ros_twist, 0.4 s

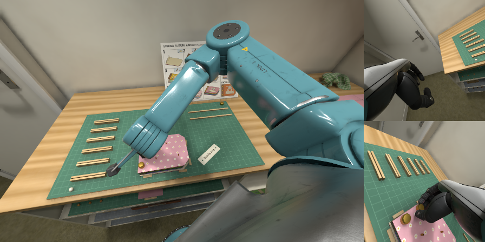R 435 -74 60, 0 0 -100, 100 -6 0, 17, tips 16 29 124, 25 61 126, 7 61 126. L 362 417 307, 0 0 -100, -100 0 0, 13, tips 17 -27 107, 17 -67 108, 6 -44 74. Base. Head -37 47. Camera 161 -48 469, 54 -41 -73, -60 -80 0

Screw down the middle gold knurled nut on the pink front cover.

right_twist: {linear: {x: -0.002, y: 0.001, z: -0.002}, angular: {x: -0.01, y: 0.01, z: 2.01}}
right_gripper: {position: 0.019}
right_thumb: {thumb_x: 0.000, thumb_y: 0.004, thumb_z: 0.000}
right_index: {index_x: 0.000, index_y: 0.002, index_z: 0.000}
right_middle: {middle_x: 0.000, middle_y: 0.005, middle_z: -0.002}
left_twist: {linear: {x: 0.000, y: 0.000, z: 0.000}, angular: {x: 0.00, y: 0.00, z: 0.00}}
left_gripper: {position: 0.013}
left_thumb: {thumb_x: 0.000, thumb_y: 0.000, thumb_z: 0.000}
left_index: {index_x: 0.000, index_y: 0.000, index_z: 0.000}
left_middle: {middle_x: 0.000, middle_y: 0.000, middle_z: 0.000}
cmd_vel: {linear: {x: 0.000, y: 0.000}, angular: {z: 0.000}}
head: {pan: 0.00, tilt: 0.00}
